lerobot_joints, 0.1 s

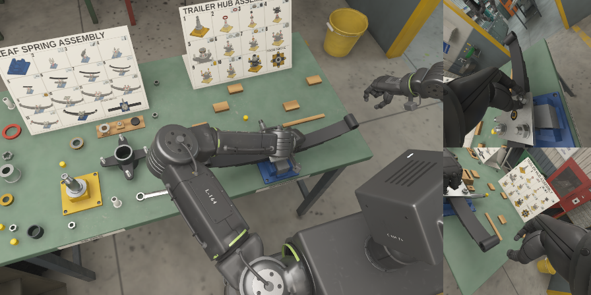R joints 128 85 -118 123 89 -60 14, 451 -310 231, 0 0 -100, 91 42 0, 13, tips 13 22 104, 13 57 105, 6 37 62, -9 34 55, -18 33 50. L joints 102 24 -116 119 53 -36 52, 421 -60 113, 9 -4 -100, -43 90 -7, 1, tips 4 -27 105, 21 -46 106, 6 -37 61, -9 -35 55, -18 -33 49. Torso joints 710. Base. Camera 39 318 988, 45 -17 -88, -30 -95 3
{"right_j1.pos": 127.6, "right_j2.pos": 85.2, "right_j3.pos": -117.6, "right_j4.pos": 123.0, "right_j5.pos": 89.0, "right_j6.pos": -60.3, "right_j7.pos": 14.4, "right_grip.pos": 16, "right_thumb_x.pos": 12.7, "right_thumb_y.pos": 21.6, "right_thumb_z.pos": 103.9, "right_index_x.pos": 12.6, "right_index_y.pos": 57.1, "right_index_z.pos": 105.2, "right_middle_x.pos": 5.5, "right_middle_y.pos": 36.7, "right_middle_z.pos": 61.8, "right_ring_x.pos": -8.6, "right_ring_y.pos": 34.1, "right_ring_z.pos": 55.1, "right_little_x.pos": -17.7, "right_little_y.pos": 32.5, "right_little_z.pos": 50.0, "left_j1.pos": 102.4, "left_j2.pos": 23.6, "left_j3.pos": -115.9, "left_j4.pos": 119.1, "left_j5.pos": 52.6, "left_j6.pos": -35.8, "left_j7.pos": 52.1, "left_grip.pos": 1, "left_thumb_x.pos": 4.1, "left_thumb_y.pos": -27.4, "left_thumb_z.pos": 105.0, "left_index_x.pos": 21.2, "left_index_y.pos": -45.6, "left_index_z.pos": 106.5, "left_middle_x.pos": 5.8, "left_middle_y.pos": -36.7, "left_middle_z.pos": 61.5, "left_ring_x.pos": -8.6, "left_ring_y.pos": -35.1, "left_ring_z.pos": 55.0, "left_little_x.pos": -18.3, "left_little_y.pos": -33.5, "left_little_z.pos": 49.3, "t1.pos": 710.2, "forward.pos": 0.0, "left.pos": 0.0, "turn_left.pos": 0.0}

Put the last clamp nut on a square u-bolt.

{"right_j1.pos": 127.6, "right_j2.pos": 85.2, "right_j3.pos": -117.6, "right_j4.pos": 122.9, "right_j5.pos": 89.1, "right_j6.pos": -60.3, "right_j7.pos": 14.4, "right_grip.pos": 16, "right_thumb_x.pos": 12.9, "right_thumb_y.pos": 21.5, "right_thumb_z.pos": 103.9, "right_index_x.pos": 13.2, "right_index_y.pos": 57.5, "right_index_z.pos": 105.2, "right_middle_x.pos": 5.5, "right_middle_y.pos": 36.7, "right_middle_z.pos": 61.1, "right_ring_x.pos": -8.7, "right_ring_y.pos": 34.0, "right_ring_z.pos": 55.1, "right_little_x.pos": -17.4, "right_little_y.pos": 32.5, "right_little_z.pos": 50.0, "left_j1.pos": 102.5, "left_j2.pos": 23.6, "left_j3.pos": -116.0, "left_j4.pos": 119.0, "left_j5.pos": 52.7, "left_j6.pos": -35.7, "left_j7.pos": 51.9, "left_grip.pos": 0, "left_thumb_x.pos": -0.9, "left_thumb_y.pos": -27.4, "left_thumb_z.pos": 105.0, "left_index_x.pos": 25.2, "left_index_y.pos": -49.6, "left_index_z.pos": 106.5, "left_middle_x.pos": 5.8, "left_middle_y.pos": -36.7, "left_middle_z.pos": 61.2, "left_ring_x.pos": -8.6, "left_ring_y.pos": -35.1, "left_ring_z.pos": 55.1, "left_little_x.pos": -18.1, "left_little_y.pos": -33.5, "left_little_z.pos": 49.3, "t1.pos": 710.2, "forward.pos": 0.0, "left.pos": 0.0, "turn_left.pos": 0.0}
